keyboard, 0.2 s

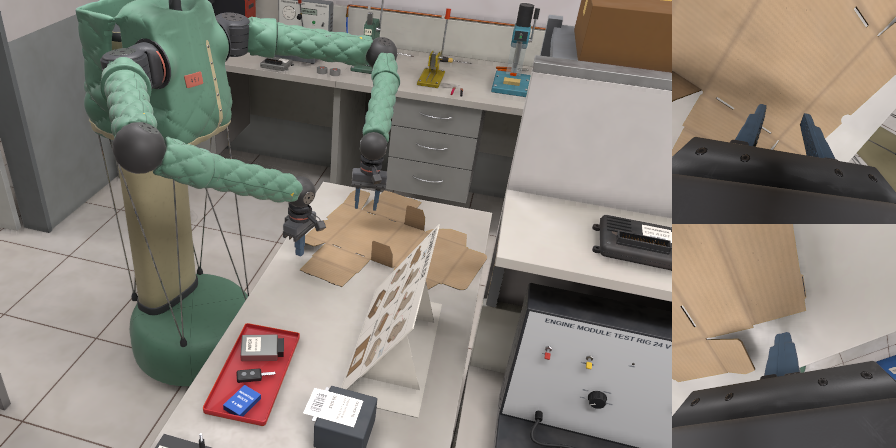R -62 1141 1589, 1 100 0, -51 1 -86, 0. L 145 1112 1818, -5 99 -10, -100 -5 6, 49. Base. Camera 1180, 2 55 84, 100 -4 0

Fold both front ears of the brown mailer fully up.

R> d6 f5 w24 L> r4 w19 i1 q8 x7
